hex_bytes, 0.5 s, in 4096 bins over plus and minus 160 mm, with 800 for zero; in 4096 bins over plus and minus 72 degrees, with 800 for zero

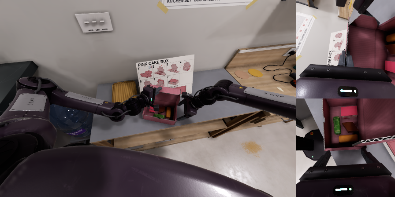R 202 578 308, -42 90 9, 20 -1 98, 99. L 69 448 387, 66 23 71, -5 97 -26, 2. Base. Head 13 54. Camera 656, 0 81 58, 100 0 0

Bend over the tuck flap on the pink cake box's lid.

7FC80480180080080018E7E086582A9457F68BEA2B800800800800800
